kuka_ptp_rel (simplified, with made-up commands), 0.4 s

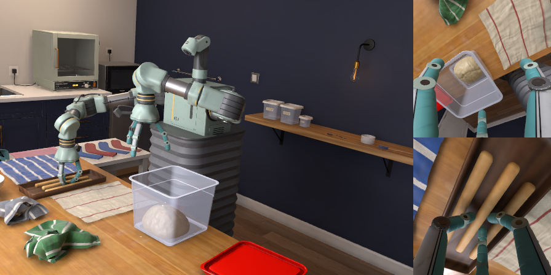R joints 76 33 -85 85 -135 105 106, 554 -187 924, 0 0 -100, -7 100 0, 25, tips 0 -22 146, 16 10 145, -16 10 145. L joints 106 43 -86 98 -122 129 -79, 495 233 1173, 0 0 -100, 0 -100 0, 142, tips 0 82 147, 71 -41 147, -71 -41 147. Torso joints 436. Base. Camera 1334 1316 1579, -70 -67 -25, -70 71 9

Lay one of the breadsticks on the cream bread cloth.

R: PTP_REL {A1 1.74, A2 0.25, A3 -0.03, A4 0.78, A5 0.64, A6 1.56, A7 -0.29}
R: GRIP(9.7)
R: SET_thumb({thumb_x 0.0, thumb_y 0.9, thumb_z -0.6})
R: SET_index({index_x -1.2, index_y -1.2, index_z 0.1})
R: SET_middle({middle_x 1.3, middle_y -1.0, middle_z 0.0})
